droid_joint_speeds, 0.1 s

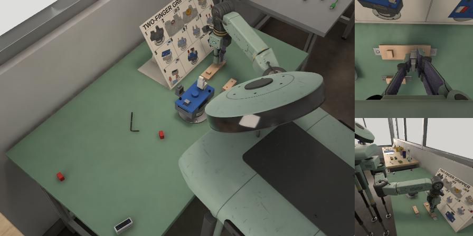R joints 81 99 -84 71 -84 99 -21, 659 -436 53, 0 0 -100, 20 -98 0, 13. Torso joints 610. Base. Camera -106 454 1173, 45 -39 -80, -65 -76 0

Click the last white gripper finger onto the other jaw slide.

[0.03, 0.16, 0.13, 0.10, 0.12, 0.16, -0.41, 1.00, 0.000, 0.000, 0.000, 0.00]
